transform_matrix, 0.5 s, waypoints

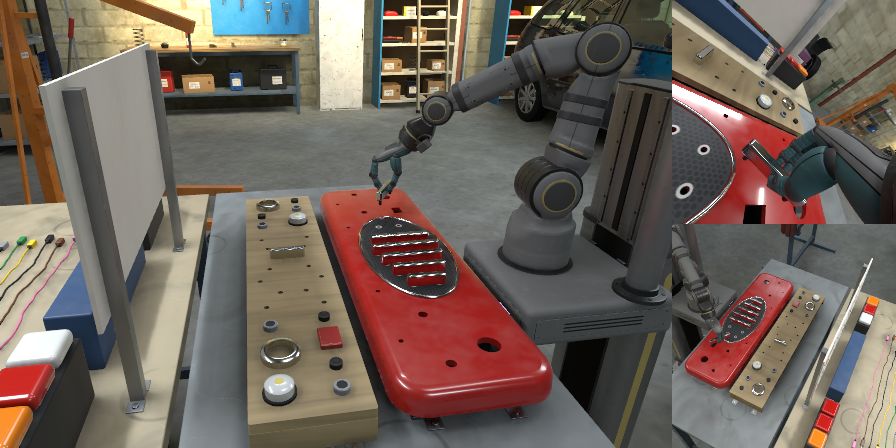R 335 -205 985, 0 -1 -100, 86 -52 1, 9, tips 13 28 104, 17 50 105, 3 50 105. Base. Camera 623 846 1374, -15 -90 -41, -99 16 0
matrix: 0.516 0.856 0.003 0.335 0.856 -0.516 -0.006 -0.205 -0.003 0.006 -1.000 0.985; gripper: 0.009; thumb: 0.013 0.028 0.104; index: 0.017 0.050 0.105; middle: 0.003 0.050 0.105
base: 0.000 0.000 0.000

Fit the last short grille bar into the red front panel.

matrix: 0.926 0.377 0.003 0.349 0.377 -0.926 -0.013 -0.146 -0.003 0.013 -1.000 0.985; gripper: 0.000; thumb: 0.014 0.040 0.100; index: 0.017 0.041 0.102; middle: 0.003 0.046 0.103
